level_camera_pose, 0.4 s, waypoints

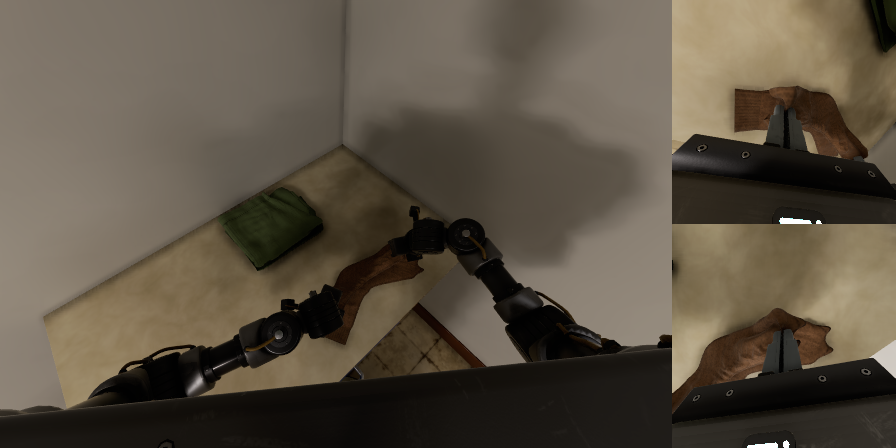R 197 740 424, -9 92 38, 97 0 23, 2. L -22 741 243, 3 93 37, 38 -36 85, 4. Base. Head -5 55. Camera 1628, 0 82 57, 100 0 0
R549685356491592538597500523002 L494685311503593537538464585004 B500500500 E500500

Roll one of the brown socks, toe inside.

R554693351493595530597500523000 L499693307502597523539478590006
